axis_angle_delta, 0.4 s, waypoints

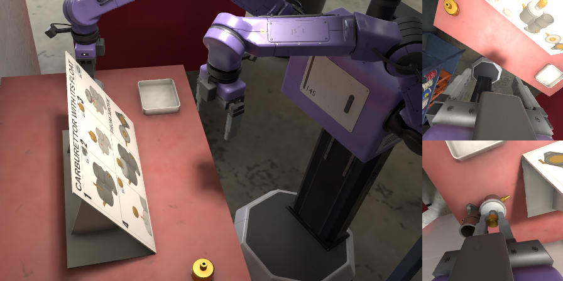R 593 -458 100, 0 0 -100, 49 87 0, 26. L 490 -25 247, 0 0 -100, 0 -100 0, 94. Base. Camera 984 522 947, -46 -52 -72, -81 58 10

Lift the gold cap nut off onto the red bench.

right position: -0.8 0.4 2.3; rotation: -0.01 -0.01 -1.00 11.5; gripper: 1.6
left position: 0.0 0.0 0.0
